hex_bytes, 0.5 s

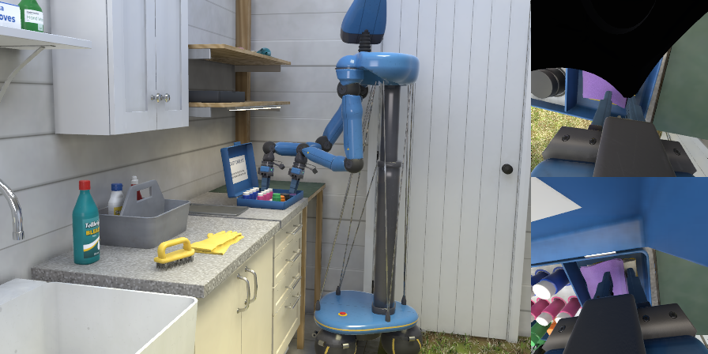R 2 494 3070, -10 99 -12, 31 14 94, 28. L 151 494 3020, -23 97 -8, 32 15 94, 28. Base. Camera 538, 0 14 99, 100 -1 0

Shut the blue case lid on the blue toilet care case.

7FB7F77B5800800800A5D8067F67B2800800800A5B800800800
